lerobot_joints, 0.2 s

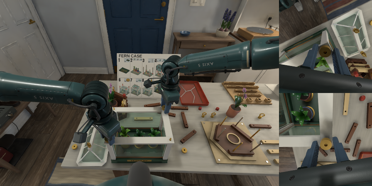R joints 104 22 -123 86 -73 64 134, 501 -115 203, -1 0 -100, 98 21 -1, 33. L joints 91 37 -105 121 -96 78 -135, 352 116 203, -2 2 -100, 64 77 0, 33. Torso joints 504. Base. Head 0 42. Camera 113 0 639, 74 0 -67, 0 -100 0
{"right_j1.pos": 103.9, "right_j2.pos": 22.0, "right_j3.pos": -123.4, "right_j4.pos": 86.1, "right_j5.pos": -73.0, "right_j6.pos": 64.3, "right_j7.pos": 133.9, "right_grip.pos": 30, "left_j1.pos": 91.3, "left_j2.pos": 37.2, "left_j3.pos": -105.2, "left_j4.pos": 121.2, "left_j5.pos": -95.7, "left_j6.pos": 78.2, "left_j7.pos": -135.2, "left_grip.pos": 30, "t1.pos": 503.9, "forward.pos": 0.0, "left.pos": 0.0, "turn_left.pos": 0.0, "pan.pos": 0.0, "tilt.pos": 41.9}

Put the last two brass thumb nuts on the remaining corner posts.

{"right_j1.pos": 104.8, "right_j2.pos": 22.0, "right_j3.pos": -123.5, "right_j4.pos": 86.4, "right_j5.pos": -72.3, "right_j6.pos": 64.6, "right_j7.pos": 133.5, "right_grip.pos": 36, "left_j1.pos": 92.1, "left_j2.pos": 37.4, "left_j3.pos": -104.6, "left_j4.pos": 121.5, "left_j5.pos": -94.7, "left_j6.pos": 78.8, "left_j7.pos": -134.7, "left_grip.pos": 37, "t1.pos": 503.4, "forward.pos": 0.0, "left.pos": -0.2, "turn_left.pos": 0.0, "pan.pos": 0.1, "tilt.pos": 41.9}
